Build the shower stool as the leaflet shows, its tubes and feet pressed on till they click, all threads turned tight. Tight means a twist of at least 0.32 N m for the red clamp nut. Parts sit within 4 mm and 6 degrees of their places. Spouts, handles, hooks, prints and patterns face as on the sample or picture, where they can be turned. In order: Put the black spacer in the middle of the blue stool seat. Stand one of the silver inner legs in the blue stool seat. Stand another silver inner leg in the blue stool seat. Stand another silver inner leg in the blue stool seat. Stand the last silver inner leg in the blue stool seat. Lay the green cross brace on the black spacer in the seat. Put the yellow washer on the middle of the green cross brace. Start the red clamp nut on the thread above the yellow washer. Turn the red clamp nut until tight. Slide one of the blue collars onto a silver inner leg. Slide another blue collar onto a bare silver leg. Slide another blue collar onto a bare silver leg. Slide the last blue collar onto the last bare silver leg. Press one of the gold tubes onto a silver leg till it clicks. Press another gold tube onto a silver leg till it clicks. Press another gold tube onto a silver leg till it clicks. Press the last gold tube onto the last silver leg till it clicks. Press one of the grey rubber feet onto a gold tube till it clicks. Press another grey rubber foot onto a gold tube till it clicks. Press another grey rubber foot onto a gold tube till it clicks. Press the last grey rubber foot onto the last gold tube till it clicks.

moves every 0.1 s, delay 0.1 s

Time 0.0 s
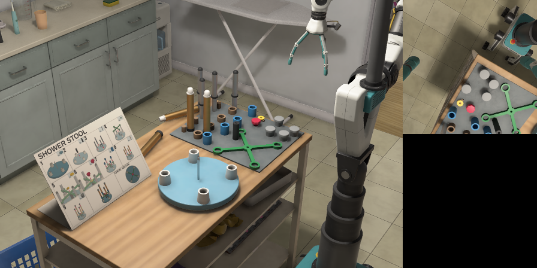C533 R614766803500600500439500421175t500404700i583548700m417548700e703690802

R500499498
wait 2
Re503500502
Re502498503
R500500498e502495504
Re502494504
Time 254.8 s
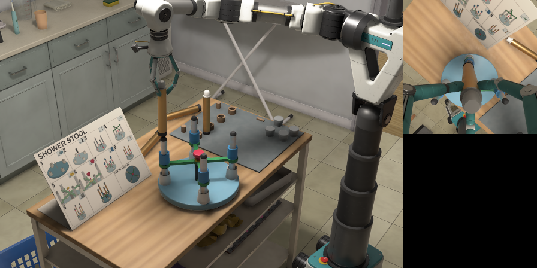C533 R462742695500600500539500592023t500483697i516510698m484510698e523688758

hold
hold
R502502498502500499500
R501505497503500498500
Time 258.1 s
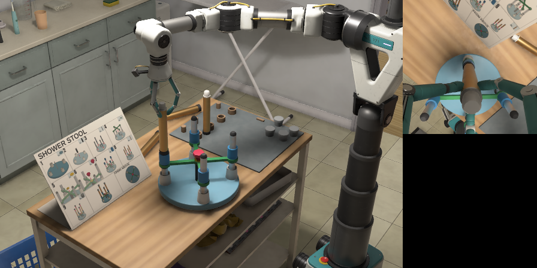C533 R461762694502600503538496592023t500483697i516510698m484510698e522697756

hold
hold
Rt500529488i462477480m538477480
R503497499t500510497i486492495m514492495
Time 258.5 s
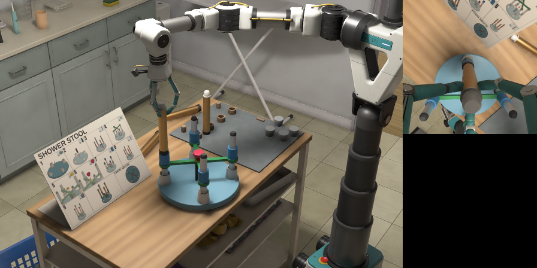C533 R461762694502600503538496592024t500483697i516510698m484510698e522696756

Rt500499500i501500500m499500500
R503497499t500499500i501500500m499500500
R503488499t500499500i501501500m499501500
R503477500t500499500i501501500m499501500
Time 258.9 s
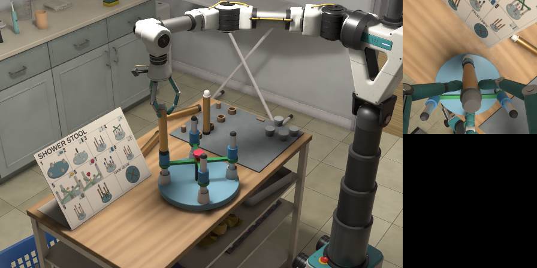C533 R462761694502600503539496592030t500480697i518512698m482512699e522696756

R502460500t500494500i505503500m494503500
R504449504t500487501i510505500m490505500
R509452517t500489502i509504501
R516464533m495502501
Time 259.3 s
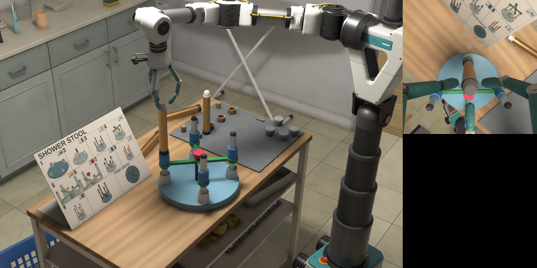C533 R463746696502600503538496592052t500468699i528517699m472516699e522690757

R522487548t500498501
R525506557i501500500
R527519560500500500500t500499500
R527523560499500500500
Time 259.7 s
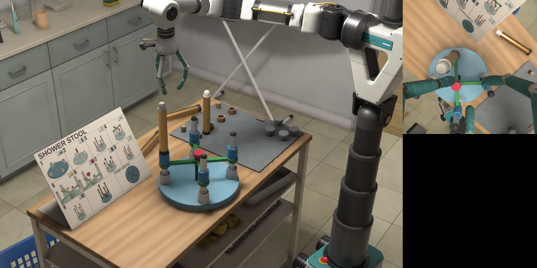C533 R469746713501600503539497592054t500467699i529517699m471517700e527692776

R528524559
R529524559
R528524559
R528524560499500500500
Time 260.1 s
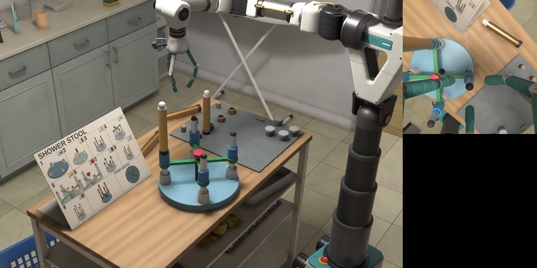C533 R478755733501600502538498592055t500466699i529517699m471517700e538695797

R528524560
R528523560
R528523560e543500543
R527524559e544501539
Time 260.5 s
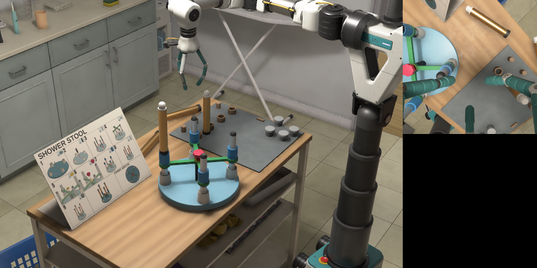C533 R488765757501600501538499592055t500466699i529517699m471517700e552695814

R527524559499500500500e545501536
R527524559e547499533
R528524560e548497530
R528525559e546498526
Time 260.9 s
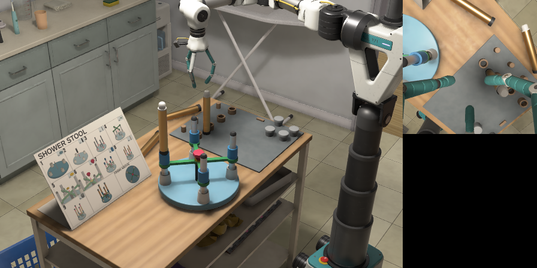C533 R495773775500600500538500592055t500466699i529517699m471517700e569695826

R525526555500500500500e541500521
R521527546
R515527531
R509525517
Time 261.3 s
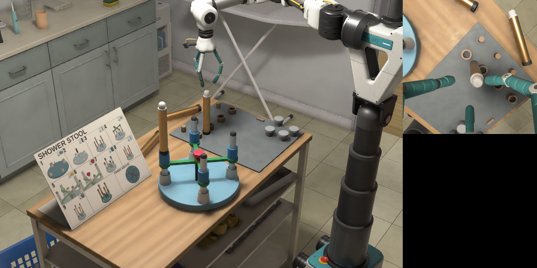C533 R502782791500600500538500592055t500466699i529517699m471517700e581695832

R504516506
hold
hold
hold
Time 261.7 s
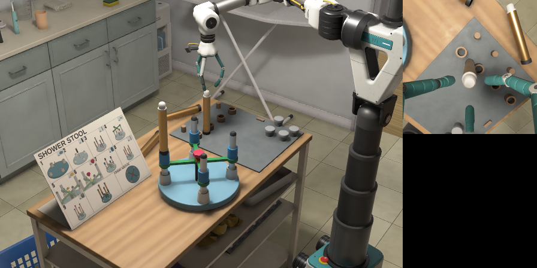C533 R503787793500600500538500592055t500466699i529517699m471517700e582695832

R501499499
hold
hold
hold
R500499498
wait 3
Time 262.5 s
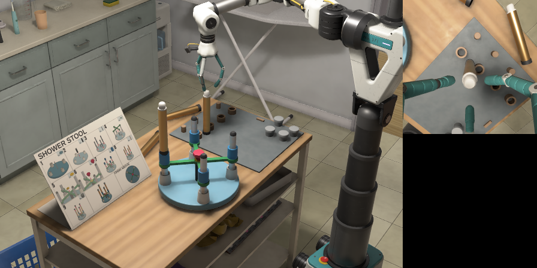C533 R503787793501600500538500592055t500466699i529517699m471517700e581695832

hold
R500506499499500501500
R499513499
R499521500
R500524500
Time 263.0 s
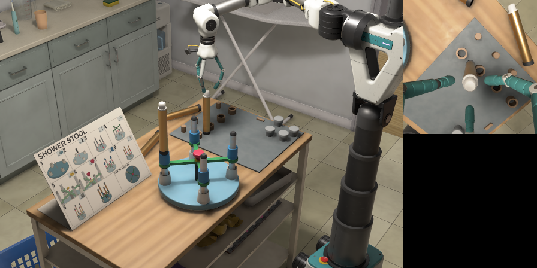C533 R502791793500600499538501592055t500466699i529517699m471517700e581695832

R501527499e490505496
R501526499e491508497
R501523499e491506496
R501518499e492504497
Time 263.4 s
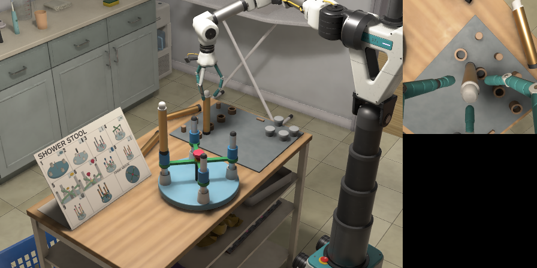C533 R502800793500600499538501592055t500466699i529517699m471517700e578696831

R501511499
hold
hold
hold
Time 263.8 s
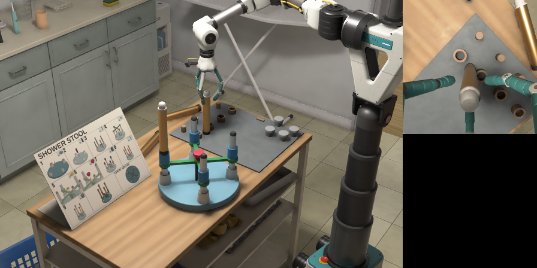C533 R502803793500600499538501592054t500466699i529517699m471517700e577697830

Rt500502500i498499500m503499500
Rt500508500i493496500m508496500
Rt500511500i490494500m511494500
Rt500511500i490494500m510494500
Rt500504499i494497499m506496498
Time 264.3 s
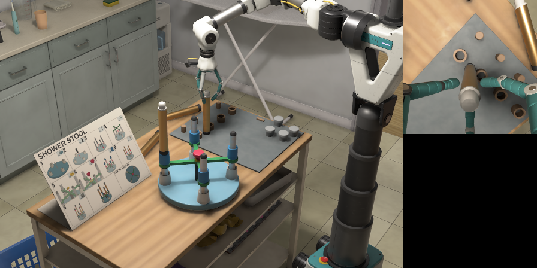C533 R502803793500600499538501592031t500478699i519511699m482511700e577697830

Rt500518494i478488492m522487491
Rt500532487i461478480m539477479
Rt500541481i450471470m550471470
Rt500539482m549471470
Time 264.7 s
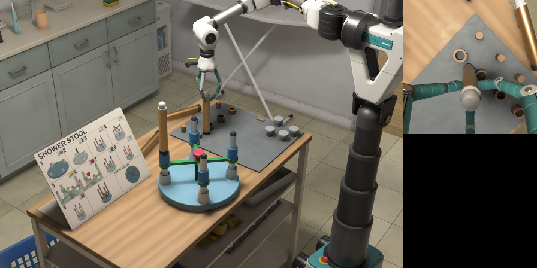C533 R502803793500600499538501592024t500483697i517510698m485510698e578697830

Rt500538483i451471470
Rt500537484m548469470
hold
hold
R502489499
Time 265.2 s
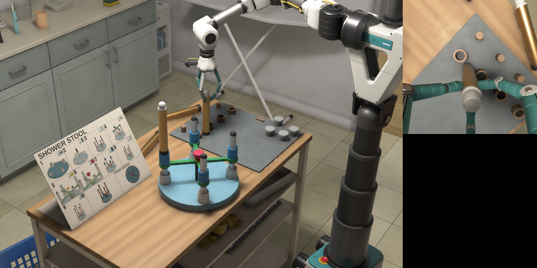C533 R502803793500600499538501592024t500483697i517510698m485510698e578697830

R502477499
R502461497
R501449494e507498503
R501442485e503499501
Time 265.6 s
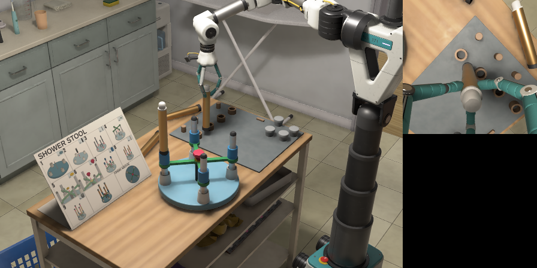C533 R502793792499600499538501592024t500483697i517510698m485510698e580695832

R500441475t500536484i450471469
R500447461
R499455450
R499464442
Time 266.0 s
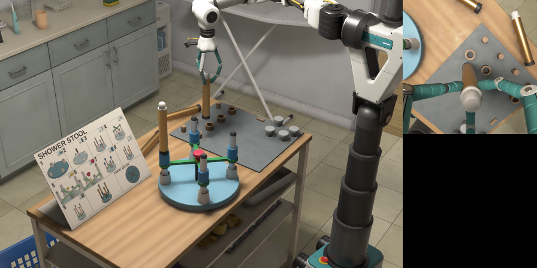C533 R502773779499600499539501592024t500483697i516510698m485510698e578694830

R498471438
R498475435e460505478
R499477434
R499477434
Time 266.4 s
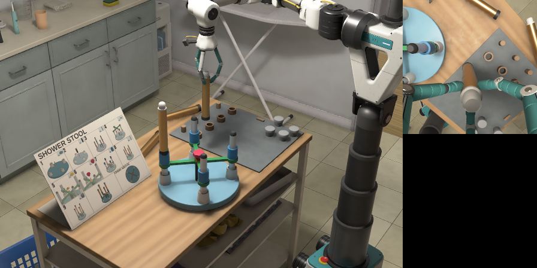C533 R501765757500600500538501592024t500483697i516510698m485510698e565695823

R499477435
R499477435
R499477435
R500477435
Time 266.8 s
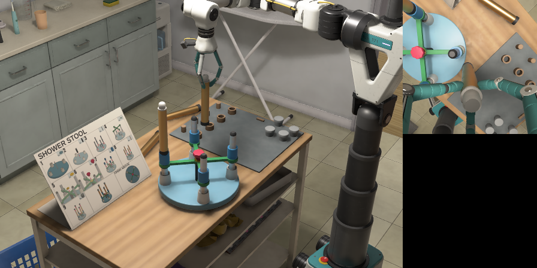C533 R500758738500600500539500592024t500483697i516510698m485510698e550695811

R500477435
R500477435
R500477436
R500477435
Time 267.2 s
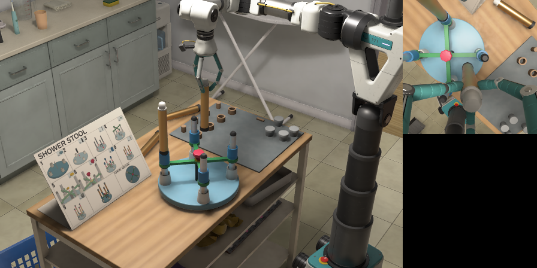C533 R499750713500600500538500592024t500483697i516510698m485510698e536695795

R500476435e472492447
R500477436
R499477436t500536485i449471468
R500477436
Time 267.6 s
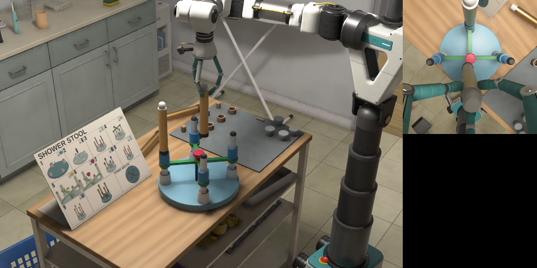C533 R499743691500600500538500592024t500483697i516510698m485510698e527692775

R500478436
R500482439
R500488446
R501500462
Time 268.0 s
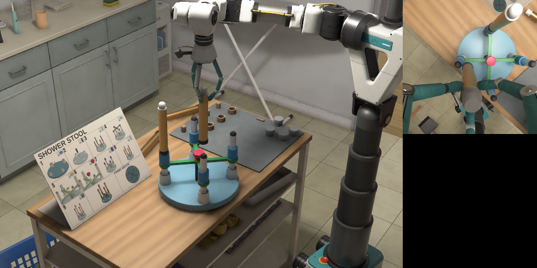C533 R498738670500600500539500592024t500483697i516510698m485510698e522689755

R501509478
R502511492
hold
hold
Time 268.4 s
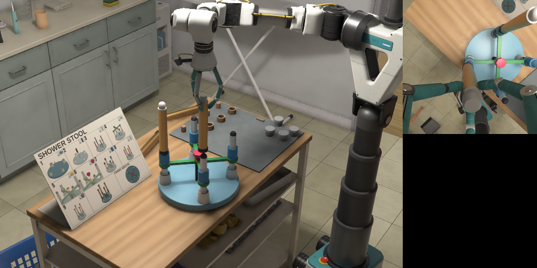C533 R498741667500600500538500592024t500483697i516510698m485510698e522690750

hold
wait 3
R503498501
Rt500535486m549470469
hold
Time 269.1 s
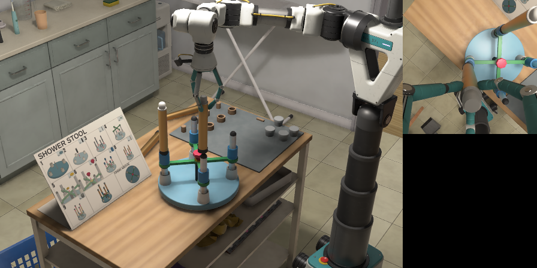C533 R498741667500600499538501592024t500482697i516510698m485510698e522690751

hold
hold
R502503498502500500500
R502508497504500499500
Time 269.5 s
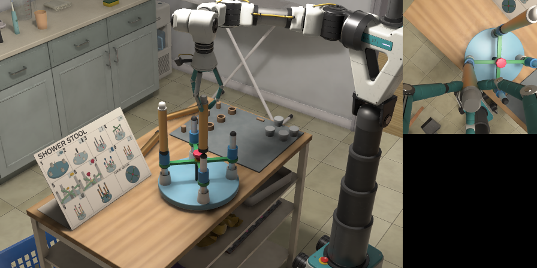C533 R498741667500600500539500592024t500482697i516510698m485509698e522690750

R502512497504500499500
R501514498
R502517499501500500500
R502521500
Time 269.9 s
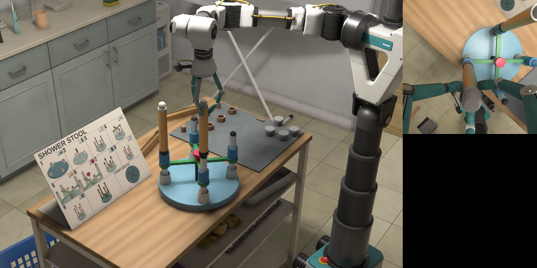C533 R498746666501600503539497592024t500482697i516510698m485509698e521691748

R502528501
R502533500
R502531500
R502525500
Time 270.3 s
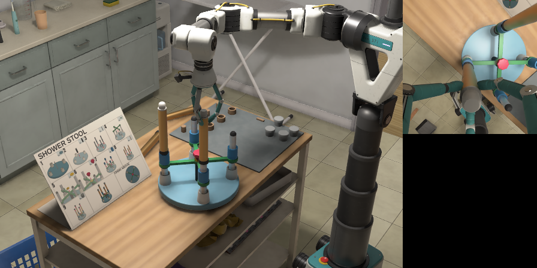C533 R498757666501600504538496592024t500482697i516510698m485509698e521696749

R502518501
R502515500
R502513500
R502512500
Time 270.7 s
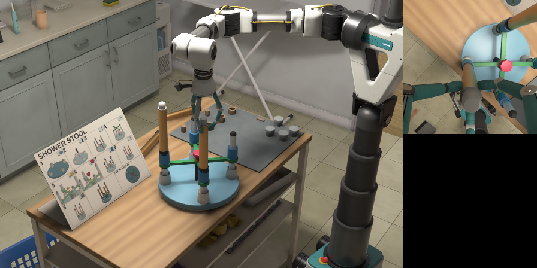C533 R498762666501600503539497592024t500482697i516510698m485509698e521698749

R502513501e500501502
R501514501i450470468m550471470e500502501
Rt500538483i452471472m549471471
hold
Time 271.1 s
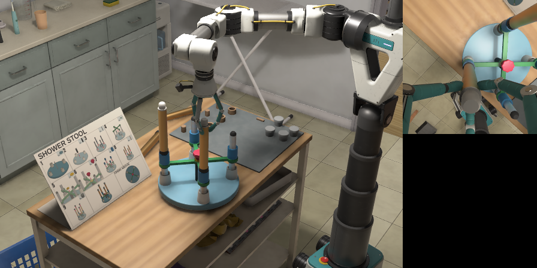C533 R499763666500600502539498592023t500482697i516510698m485509698e521698750

hold
hold
R500507502
R500503502
R500499502
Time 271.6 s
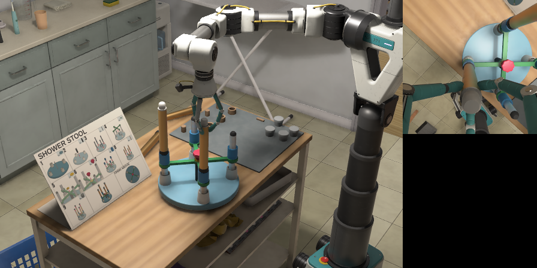C533 R499763666501600503539497592023t500483696i516510698m485510698e521698749

R501496501
R502495501
hold
hold
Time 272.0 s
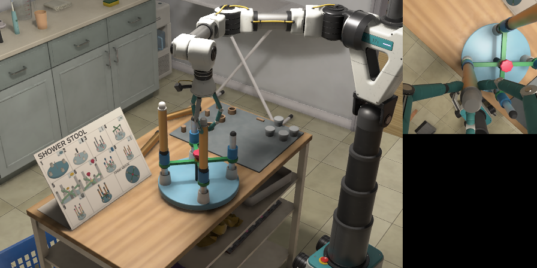C533 R498762667501600504539496592024t500483697i516510698m485510698e521697750

R503497500t500529489i462477481m538477480
Rt500510497i486492495m514492495
R503498500t500499500i500501500m499500500
R503497499t500499500i501501500m499500500
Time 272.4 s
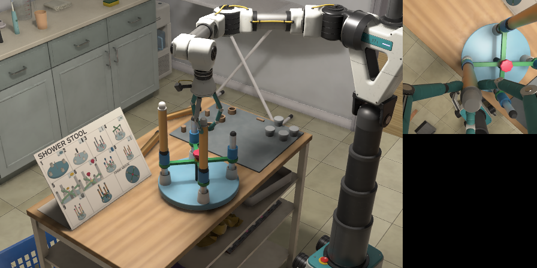C533 R498762667501600503539496592027t500481697i517511699m484511699e521697750

R503488499t500499500i501501500m499501500
R503476500t500499500i501501500m499501500
R502459501t500494500i505503500m494503500
R499451505500502500500t500487501i510505500m489505500
